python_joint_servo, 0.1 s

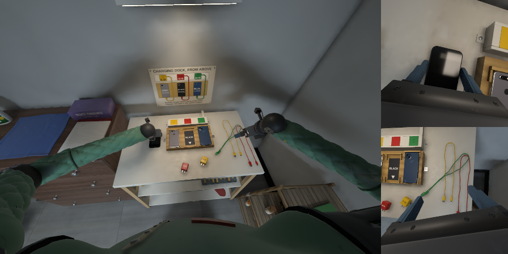R joints -3 63 -15 134 -137 72 32, 567 -364 999, 45 12 -88, 25 -97 0, 110. L joints 43 43 -75 104 -155 66 67, 743 180 815, 49 0 -87, -1 -100 0, 77. Torso joints 857. Base. Head -6 50. Camera 137 -10 1611, 63 -7 -77, -10 -99 0
right.servo_j([-0.053, 1.096, -0.267, 2.342, -2.387, 1.263, 0.560])
right.gripper.move(0.110)
left.servo_j([0.749, 0.758, -1.310, 1.820, -2.701, 1.157, 1.174])
left.gripper.move(0.077)
torso.move(0.857)
base.move(0.000, 0.000, 0.000)
head.move(-0.105, 0.872)

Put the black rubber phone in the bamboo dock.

right.servo_j([-0.058, 1.098, -0.267, 2.345, -2.395, 1.249, 0.550])
left.servo_j([0.752, 0.760, -1.308, 1.826, -2.696, 1.164, 1.172])
left.gripper.move(0.067)
